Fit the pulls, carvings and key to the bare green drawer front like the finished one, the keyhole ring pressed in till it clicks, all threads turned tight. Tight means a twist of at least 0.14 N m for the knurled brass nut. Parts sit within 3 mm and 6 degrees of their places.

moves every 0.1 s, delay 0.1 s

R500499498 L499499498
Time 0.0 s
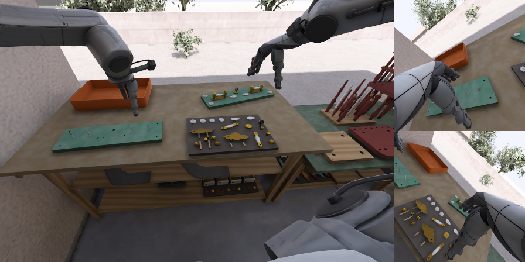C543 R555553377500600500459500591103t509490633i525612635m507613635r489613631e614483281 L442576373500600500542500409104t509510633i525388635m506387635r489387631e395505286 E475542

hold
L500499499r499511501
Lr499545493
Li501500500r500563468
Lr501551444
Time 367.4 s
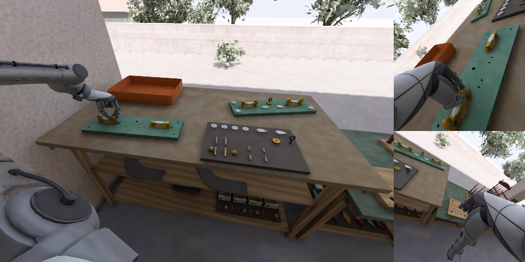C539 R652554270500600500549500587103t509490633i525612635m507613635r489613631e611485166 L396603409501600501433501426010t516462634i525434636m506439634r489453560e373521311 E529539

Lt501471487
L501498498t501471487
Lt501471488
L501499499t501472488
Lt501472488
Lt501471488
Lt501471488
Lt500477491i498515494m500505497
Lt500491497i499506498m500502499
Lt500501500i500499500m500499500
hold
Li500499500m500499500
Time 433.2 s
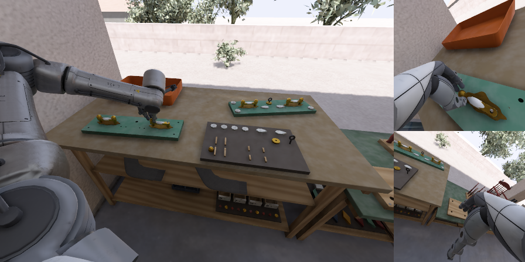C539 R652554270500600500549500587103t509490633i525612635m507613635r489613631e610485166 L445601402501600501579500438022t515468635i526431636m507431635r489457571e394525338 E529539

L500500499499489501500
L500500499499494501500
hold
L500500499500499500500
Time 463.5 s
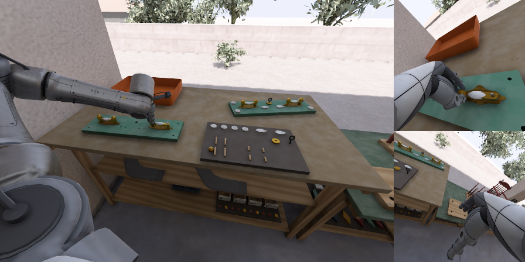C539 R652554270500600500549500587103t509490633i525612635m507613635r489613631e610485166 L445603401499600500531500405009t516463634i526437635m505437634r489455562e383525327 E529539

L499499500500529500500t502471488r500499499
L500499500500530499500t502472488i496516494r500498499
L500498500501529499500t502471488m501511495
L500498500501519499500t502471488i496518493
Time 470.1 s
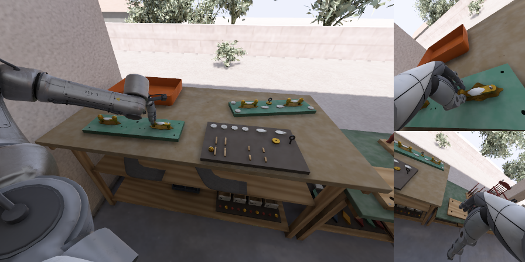C539 R652554270500600500549500587103t509490633i525612635m507613635r489613631e610485166 L446603401499600500509500400009t516463633i526437635m505438635r489454561e381524324 E529539

L501498500500528499500t502473488i496515494
L501498500500518499500t502473489m501511494
L501498499500507500500t502473489m501510495
Lt502473488i497518493m501508495
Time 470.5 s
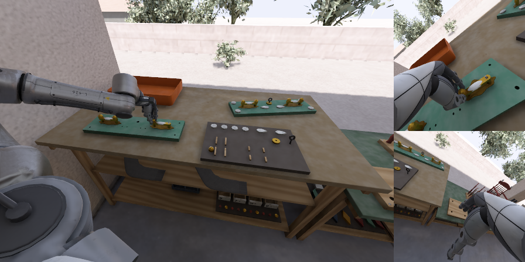C539 R652554270500600500549500587103t509490633i525612635m507613635r489613631e610485166 L446603401500600500483500401009t516463633i525435635m506440634r489454560e378524320 E529539

Lt502473489
L500498499t501473489
Lt501473489m500508496
L501498498t501473489
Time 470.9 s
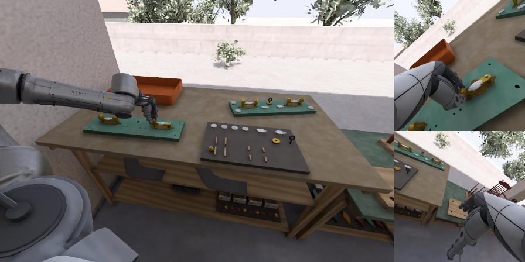C539 R652554270500600500549500587103t509490633i525612635m507613635r489613631e610485166 L446603401499600500483500401009t516462633i525434636m507440634r489454560e378524319 E529539

Lt501473489
Lt501477491i497516494m500507496
Lt500490497i499507498m500503499
Lt500501500i500501500m500499500
Li500499500
hold
L501499499t500501500i499500500m500499500
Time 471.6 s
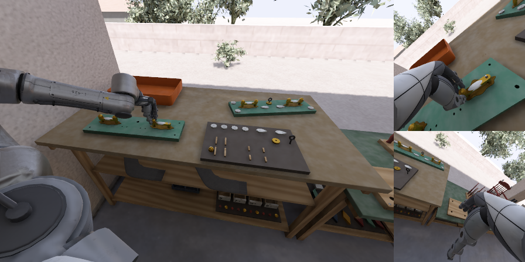C539 R652554270500600500549500587103t509490633i525612635m507613635r489613631e610485166 L446603401499600500483500401013t516464633i526432636m506438635r489454560e378524319 E529539

Lt500502500i500498500m500498500
Lt499505500i500496499m500492500r500501502
Li500496499m501490500r500501506
Li500499499m501491500r500501506
Li500501500m500497500r500501506
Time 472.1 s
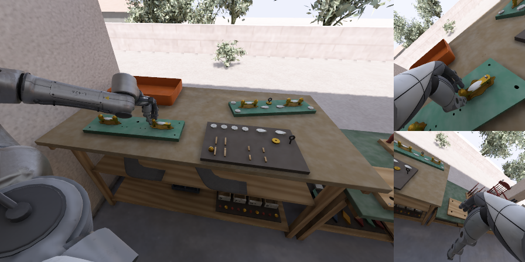C539 R652554270500600500549500587103t509490633i525612635m507613635r489613631e610485166 L446602401500600500483500402024t515469634i525428635m507430635r489455564e378524320 E529539

Lt500500501m500501501r500501505
Lr500501504
L500499499500496500500
L501498499500491500500
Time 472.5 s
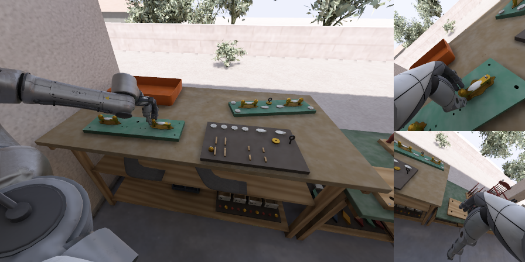C539 R652554270500600500549500587103t509490633i525612635m507613635r489613631e610485166 L446602401499600500483500401024t515470634i525430635m507429636r489456570e378524320 E529539

L501498499501483500500r500500501
L501499499501476500500
L501499499500472500500
L500499499500471500500
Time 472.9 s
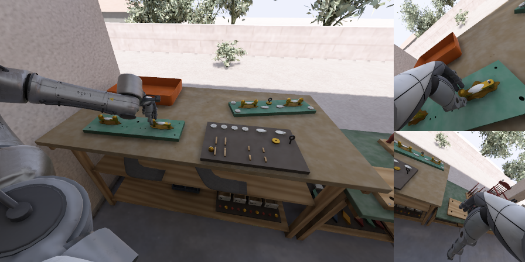C539 R652554270500600500549500587103t509490633i525612635m507613635r489613631e610485166 L446602401500600500511500401024t515470634i525430635m507429636r489456571e381525325 E529539

L500499499500475500500
L500500499500482500500
L500500499500489501500
L500499499500493501500
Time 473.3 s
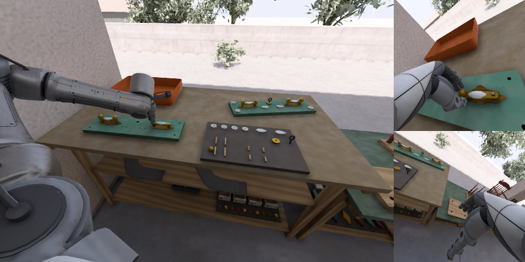C539 R652554270500600500549500587103t509490633i525612635m507613635r489613631e610485166 L446602401500600500543500410024t515470634i526430635m507429636r489456571e385526330 E529539

L500499499500496500500
L500499499
hold
hold
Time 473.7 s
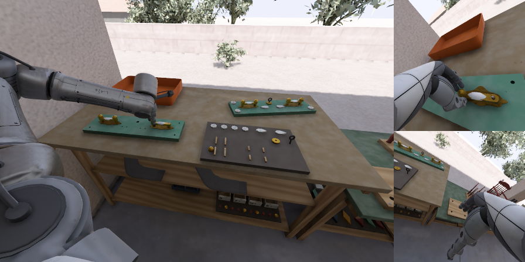C539 R652554270500600500549500587103t509490633i525612635m507613635r489613631e610485166 L446602401500600500547500412024t515470634i526430635m507429636r489456571e386526331 E529539

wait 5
L500499499
L501499500
hold
hold
hold
Lt501496500i500502500m500504500
Lt501494500i500504500m500506500
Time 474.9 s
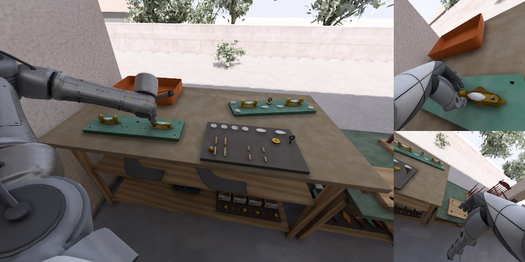C539 R652554270500600500549500587103t509490633i525612635m507613635r489613631e610485166 L447602401500600500547500412022t515469634i526430635m507430636r489456571e386526331 E529539

Li500504500m500506500
Lt501495500i500504500m500506500
Lt500500499i500504500m500501499
Lt500498499i500501500m500503499
Lt501486496i499504499m499508497r500500499
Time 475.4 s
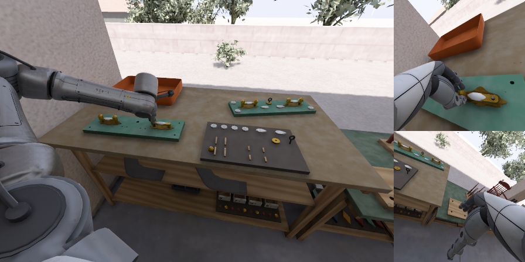C539 R652554270500600500549500587103t509490633i525612635m507613635r489613631e610485166 L447602401500600500547500412015t516466634i526435636m507435636r489456571e386526331 E529539

Lt503477492i498508497m499512495r500500497
Lt503476492i498509497m499512495
Lt502476491i498510496m499512494r500500497
Lt503473489i498512495m499514493r500500497
Lt503470488i498513495m499515493r500500497
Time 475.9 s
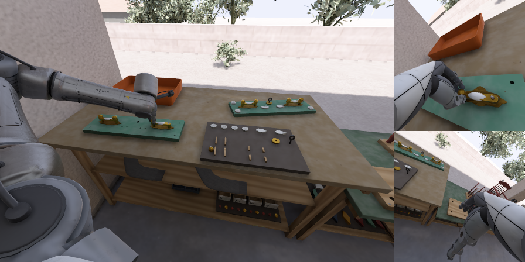C539 R652554270500600500549500587103t509490633i525612635m507613635r489613631e610485166 L447603401500600500547500412012t516463634i525436635m506436636r489456568e386526331 E529539

Lt503469487i498513495m499515493r500500497
Lt503469487r500499497
L499499499500506500500t503469487r500499497
L499499500500518500500t503470487r500499497
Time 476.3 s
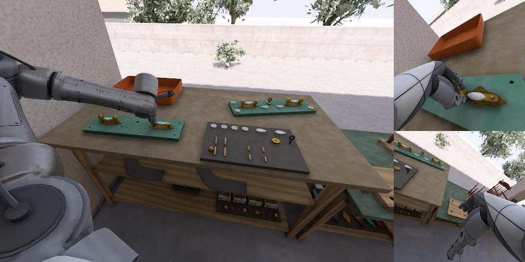C539 R652554270500600500549500587103t509490633i525612635m507613635r489613631e610485166 L447603401500600500546500411011t516463634i526436635m505436635r489455563e385526330 E529539

L499499500500526500500t503470487
L499499500500529500500t503470487r500499498
L499499500501530500500t502471487
L500499500501530500500t502471487i498513495r499499499
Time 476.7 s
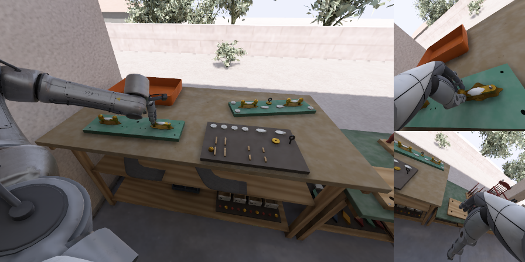C539 R652554270500600500549500587103t509490633i525612635m507613635r489613631e610485167 L447603401499600500510500401009t516462634i525436635m505438635r489454560e380525323 E529539

L500498500500524499500t502471487
L501498501500513499500t502471487i497515494
Lt502471488i497516494m501510495
Lt501470488
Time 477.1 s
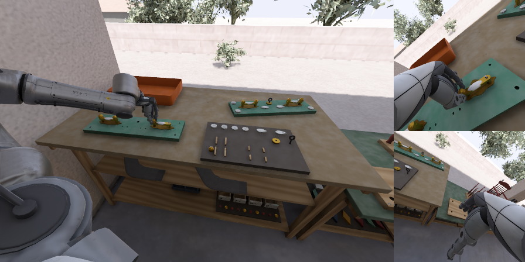C539 R652554270500600500549500587103t509490633i525612635m507613635r489613631e610485167 L446603401500600500483500401009t516462634i526434635m505441634r488454560e378524320 E529539

Lt501470487m501508496
L501499499500500500500t501470487i497516494
Lt501470487
Lt501471488i496517494
Lt501471487
Lt500482494i498510497m500505498
Lt500497499i500502499m500501499
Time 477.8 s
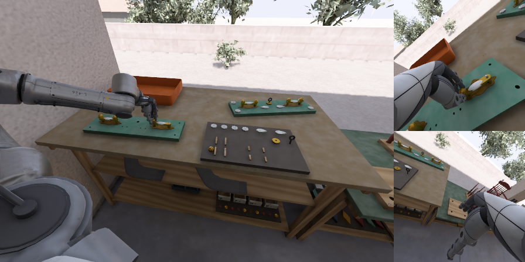C539 R652554270500600500549500587103t509490633i525612635m507613635r489613631e610485166 L446603401500600500484500401010t516463634i526434635m506440635r488454560e378524320 E529539

Lt500501500i501500500m500499500
hold
Lt500500499i500499500m500499500
hold
Lt500503500i500496500m500495500
Lt499507500i500492500m501488500r500502504
Li499494500m501486500r501503507
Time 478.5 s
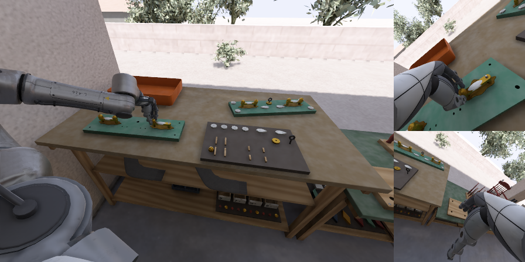C539 R652554270500600500549500587103t509490633i525612635m507613635r489613631e610485166 L446603401500600500484500401017t516466634i527430635m506436635r488454560e378524320 E529539

Lt499503500i499498500m501491500r501503507
Lm500499501r500501506
Li500502500r500500504
L500496499r500499503
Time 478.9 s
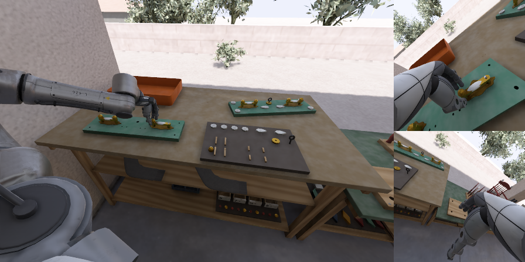C539 R652554270500600500549500587103t509490633i525612635m507613635r489613631e610485166 L446603401500600500483500401029t515471634i526426635m507426635r489457569e377524320 E529539

L501490499m500501500
L506483497r500500501
L515477491500499500500
L526477482500497500500
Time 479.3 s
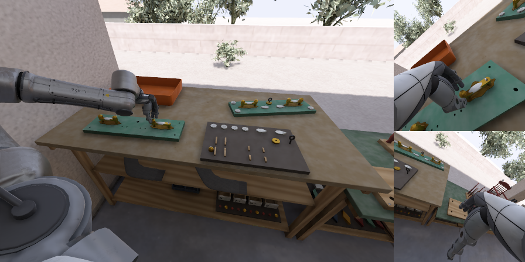C539 R652554270500600500549500587103t509490633i525612635m507613635r489613631e610485166 L448598401500600500484500401028t515471634i526428635m507427635r489456571e378523319 E529539

L538484475500495500500
L546492471500494500500
L548498470500494500500
L548499469500494500500e528503531
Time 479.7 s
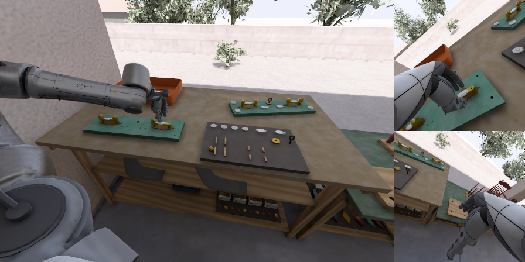C539 R652554270500600500549500587103t509490633i525612635m507613635r489613631e610485167 L465592390500600500491500400028t515471634i526428635m507427635r489457571e384524328 E529539

L547499469500494500500e533502533
L547499469500494500500e538501534
L548500468499494500500
L548500469499494500500
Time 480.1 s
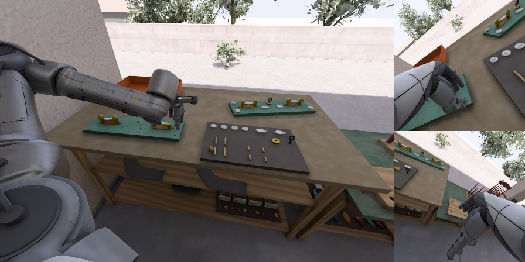C539 R652554270500600500549500587103t509490633i525612635m507613635r489613631e610485166 L485592377500600501500501400028t515471634i526428635m507427635r489457571e400525342 E529539

L547500469500495500500
L543504471500495501500
L535510476500495500500
L523514484499497500500e535508514
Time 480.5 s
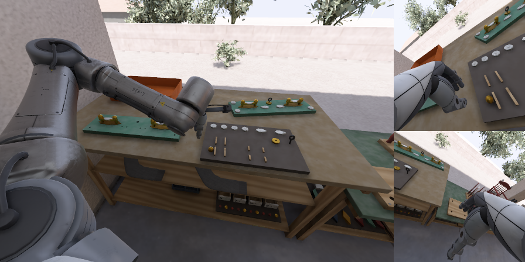C539 R652554270500600500549500587103t509490633i525612635m507613635r489613631e609484166 L504594364500600501509501400027t515471634i526428635m507428635r489457571e422528354 E529539

L510515492499499500500e518507507
L501512498e506507503
L498507500e501505501
L499502500
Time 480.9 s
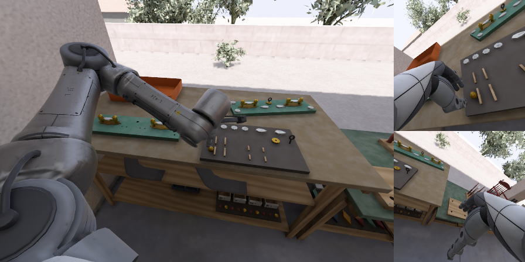C539 R652554270500600500549500587103t509490633i525612635m507613635r489613631e609485166 L509600362499600500511500401027t515471634i526428635m507428635r489457571e426530356 E529539

hold
hold
hold
hold
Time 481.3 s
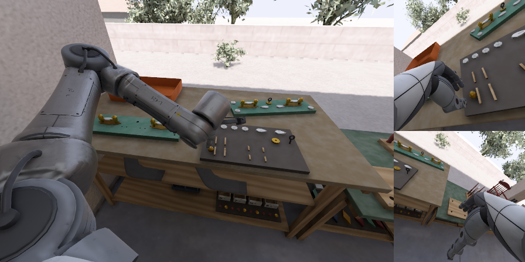C539 R652554270500600500549500587103t509490633i525612635m507613635r489613631e609485166 L509600362500600500511500401027t515471634i526428635m507428635r489457571e427530356 E529539

hold
hold
L498499500
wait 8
L503503500
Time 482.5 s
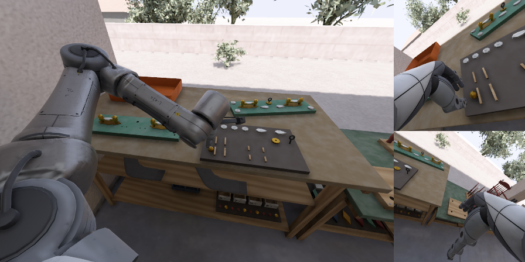C539 R652554270500600500549500587103t509490633i525612635m507613635r489613631e609485166 L508600362500600500511500401027t515471634i526428635m507428635r489457571e426530356 E529539

L507508500
L508516500
L507521500
L503519500
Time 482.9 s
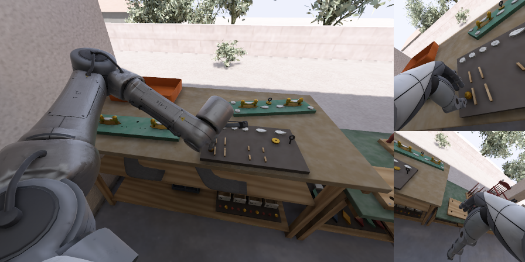C539 R652554270500600500549500587103t509490633i525612635m507613635r489613631e609485166 L512606362499600500511500401027t515471634i526428635m507428635r489457571e430535357 E529539

L500513500
L499506499
L499502499
hold
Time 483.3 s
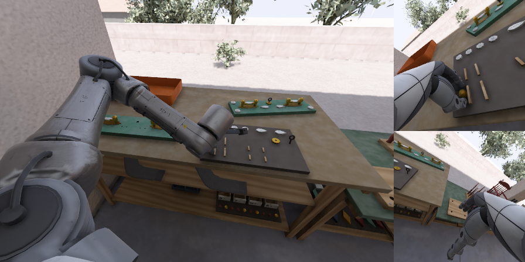C539 R652554270500600500549500587103t509490633i525612635m507613635r489613631e609485166 L512610362500600500511500401027t515471634i526428635m507428635r489457571e431538358 E529539

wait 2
Lt500498500i500503500m500504500
Lt501496500i500505500m500505500
Li500505500m500505500
Lt500497501i500505500m500505500
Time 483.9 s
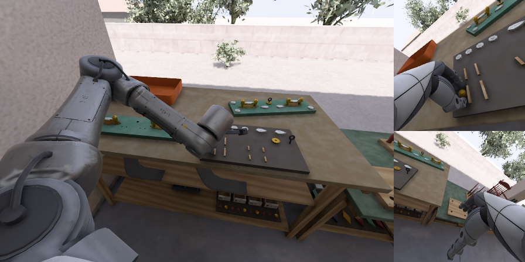C539 R652554270500600500549500587103t509490633i525612635m507613635r489613631e609485166 L512610362500600500511500401021t515468634i526431635m507432635r489457571e431538358 E529539

Lt500497501i500505500m500505500
Lt501496500i500505500m500506500
Lt500499500i500501500m500506500
Lt501497499i499502499m500501499
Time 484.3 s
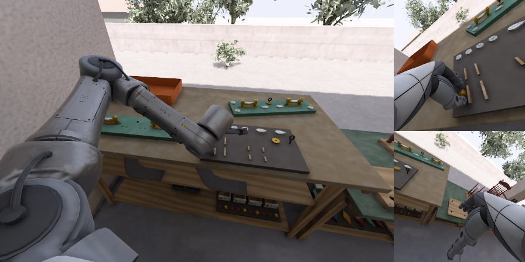C539 R652554270500600500549500587103t509490633i525612635m507613635r489613631e609485166 L512610362500600500511500401014t516467635i526435636m507438636r489457571e431538358 E529539

Lt501491497i499505498m500502498r500500499
Lt502486496i499507498m499504497r500500497
Lt501487497r500500497
Lt501488497r500500497
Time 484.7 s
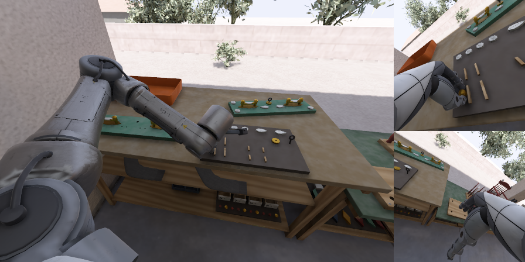C539 R652554270500600500549500587103t509490633i525612635m507613635r489613631e609485166 L512610362500600500511500401012t516465634i526436636m507438635r489457569e431538358 E529539

Lt501489497i498507498r500500497
Lt501489497r500500497
L499498499t501488497r500500497
L499496499t501488496i498508497r500499497
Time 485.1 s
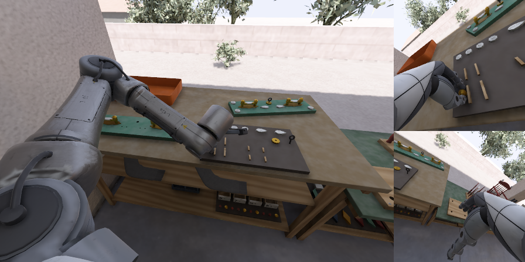C539 R652554270500600500549500587103t509490633i525612635m507613635r489613631e609485166 L512610362500600500511500401012t516465634i526435636m506438635r489457565e431538358 E529539

L499491500t501488496r500499497
L499485500t500488496m500505498r500499497
L499483499t500488496i499509497r500499498e500487498
L499484499t500487496
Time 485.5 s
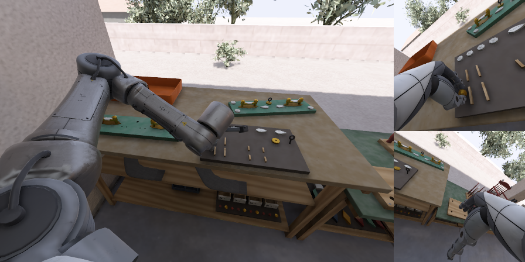C539 R652554270500600500549500587103t509490633i525612635m507613635r489613631e609484166 L512606362500600500511500401012t516465634i526435636m506439635r489455561e430534357 E529539

L500488499t500487496r500498499
L500493500t500487496
L499497500t500486496
Lt500486496
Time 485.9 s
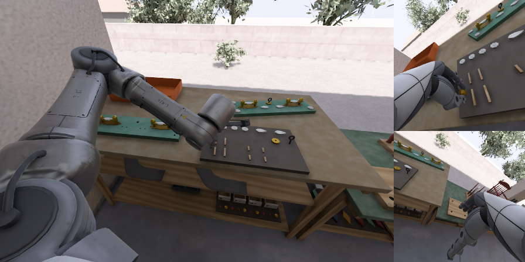C539 R652555270500600500549500587103t509490633i525612635m507613635r489613631e609485166 L512602362500600500511500401011t516464634i527436636m506439635r489453560e430532357 E529539

Lt500486496i497509497
Lt500486496m500505498
Lt500486496i498510497
L499496500t500486496
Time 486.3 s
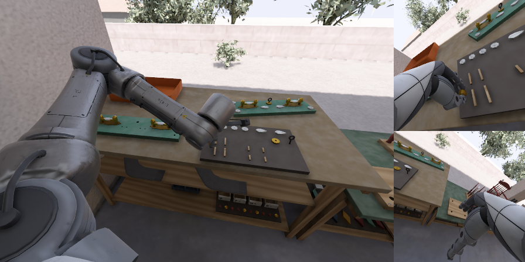C539 R652555270500600500549500587103t509490633i525612635m507613635r489613631e609485166 L512602362500600500511500401011t516464634i526435636m506439635r489453560e430532357 E529539

L499490500t500485496
L494484503500496500500t500485496
L486480509500490500500t500485496
L478482516500483500500t500485495
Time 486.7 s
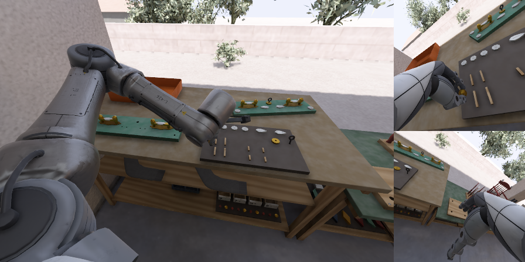C539 R652555270500600500549500587103t509490633i525612635m507613635r489613631e609485166 L511597363500600500515500401011t516464635i527436636m507439635r489453560e428529356 E529539

L471487521500477500500t500485495
L468493524500474500500t500485495e489493495
L467497525501473500500t500486496e490496496
L466498525501473501500t499486496e492499497
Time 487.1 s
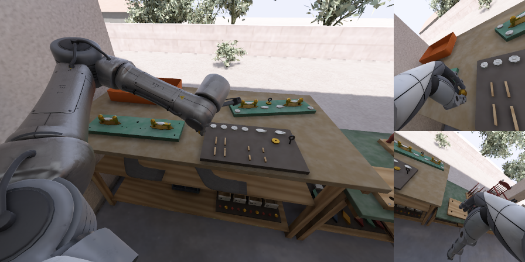C539 R652554270500600500549500587103t509490633i525612635m507613635r489613631e610485166 L499593373500600500547500412011t516464634i527436636m507439635r489453560e422526353 E529539

L466499525500472501500t499486496e493497497
L467500524500472500500t499485495e496491496
L467500524501472500500t499485495e498489496
L467499524500473501500t499485495e500488496
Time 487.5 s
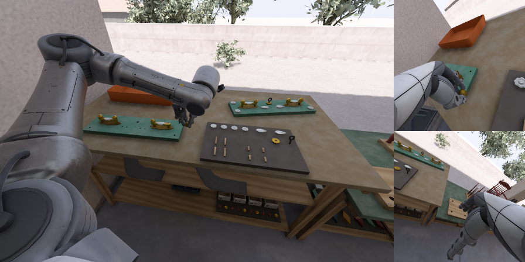C539 R652555270500600500549500587103t509490633i525612635m507613635r489613631e610485166 L485593384501600500579499438011t516464634i527436636m507439635r489453560e419522351 E529539

L467500524500473501500t499486495e503491498
L468502524501473501500t499486495e505491499
L470504523501475501500t499486495e504495500
L476506518501480500500t499486496e504502502
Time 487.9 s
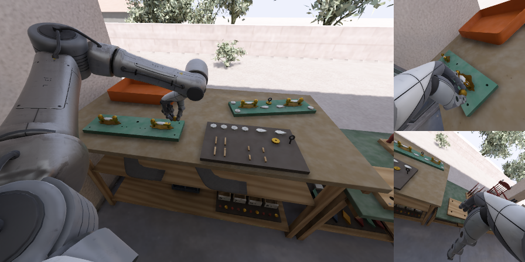C539 R652554270500600500549500587103t509490633i525612635m507613635r489613631e610485166 L471593394500600500597500474011t516464634i527436636m507439635r489453560e420519350 E529539

L484511511500488500500t499486496
L492513505500495500500t499486496
L497510501t499485495m500504498
L499505500t499485495
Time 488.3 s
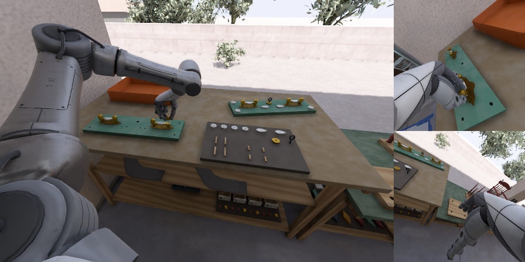C539 R652554270500600500549500587103t509490633i525612635m507613635r489613631e610485166 L465598399500600499599500490011t516465634i527436636m507439635r489453560e420521351 E529539

L500503499t499486495
Lt499486496i497510496
Lt499486496
Lt499486496
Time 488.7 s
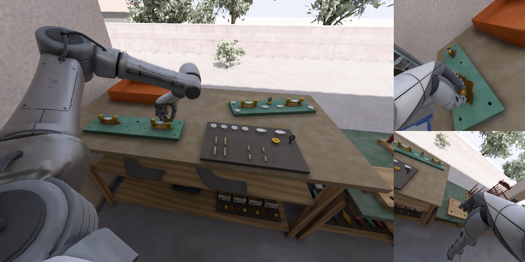C539 R652554270500600500549500587103t509490633i525612635m507613635r489613631e609485166 L465599399500600500599500490011t516465634i526436636m507439635r489453560e420521351 E529539

Lt499485496
Lt499485496m500504499
Lt499485496
L499499499t499485496i498510497
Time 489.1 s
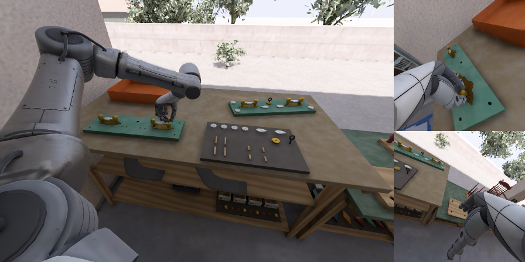C539 R652554270500600500549500587103t509490633i525612635m507613635r489613631e609485166 L465599399500600500599500490011t516465634i526436635m507439635r489453560e420521351 E529539

Lt499485495
Lt498485495
Lt498486495
Lt498486495
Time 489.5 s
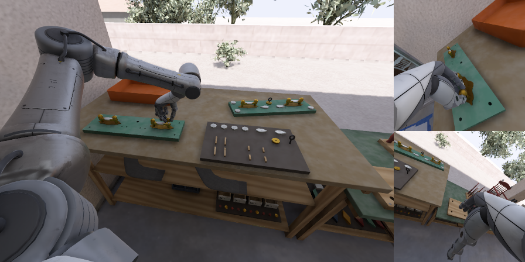C539 R652554270500600500549500587103t509490633i525612635m507613635r489613631e610485166 L465599399500600500599500490011t516464634i526436636m507438635r489453560e420521351 E529539

L499500498t498486496
Lt498486496
L499500498t498486496
L499501498t498485496
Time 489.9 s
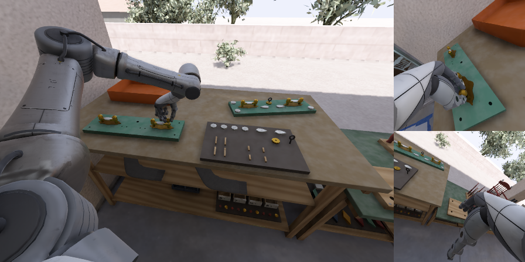C539 R652554270500600500549500587103t509490633i525612635m507613635r489613631e610485166 L465600398500600500599500490012t516465634i526436636m507439635r489453560e420521351 E529539

L499502499t498485496
L499502499t498486495
L500502499t498486495
L500502499t498485495
